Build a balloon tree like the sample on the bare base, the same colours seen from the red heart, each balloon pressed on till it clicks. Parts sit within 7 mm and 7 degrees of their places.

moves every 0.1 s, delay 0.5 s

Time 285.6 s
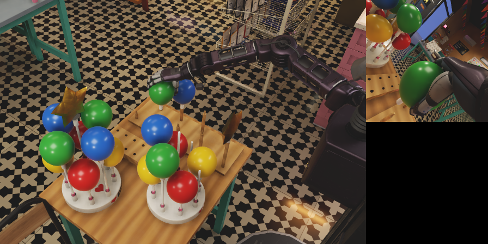C547 R493725500462592505408463493081t512489602i518593601m504593603r489590602l476588585e594676498

R524480461500480500500e507501504
R524482460500479499500e505498502
R524484459499479499500
R524487458499480499500
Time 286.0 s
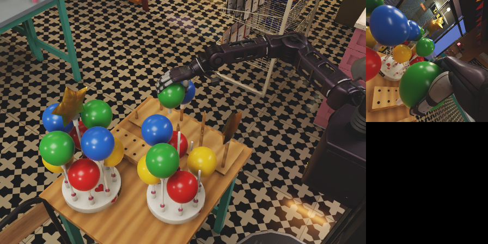C547 R501715486463593495412463470081t513489602i517592602m503592604r490588602l476587586e602676503

R523492458499481500500
R522498461500482500500
R516506470500485499500
R511512480500489499500
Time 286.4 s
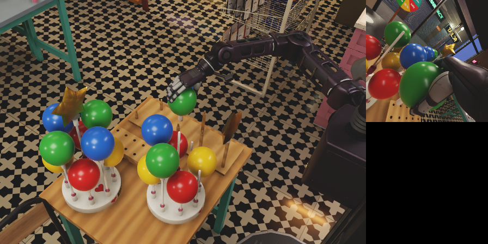C547 R510707470466593485424463446081t513489602i517591602m503591604r490588602l476587586e606675505

R505510489499494500500
R502504495499498500500
hold
hold
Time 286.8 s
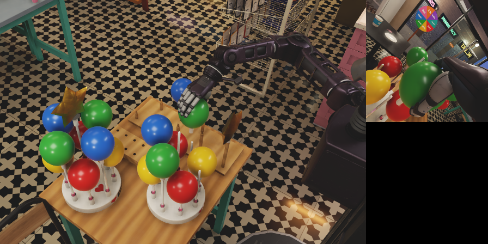C547 R520704451473593475443463426081t513489602i517591602m503591604r490588602l476587586e605677505

R498500497501500499500e497494498
R496500495
R495502495
R496504496501500500500t498506501m501492502r500497501
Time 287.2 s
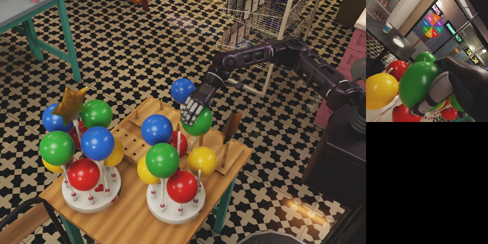C547 R522707448475593472449463422081t513489602i517592602m503592604r490588602l476587586e603681504

R497505497
R497505497
R499505497
R500507498
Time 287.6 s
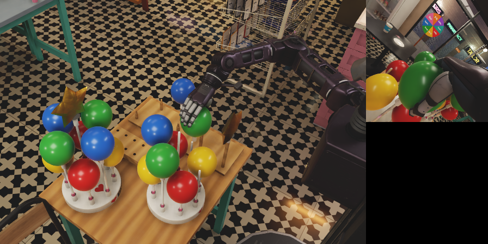C547 R521707447476593473448464422081t513488602i518594601m503593603r489588602l476587586e602679504

R501507499i499492504
hold
Ri499489504m502491502
hold
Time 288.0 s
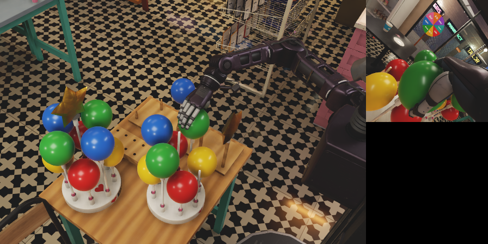C547 R519709446476593473448464422081t513487601i518595601m503594604r489588602l476587586e601680503

hold
R501502500
R503498501
R504495502
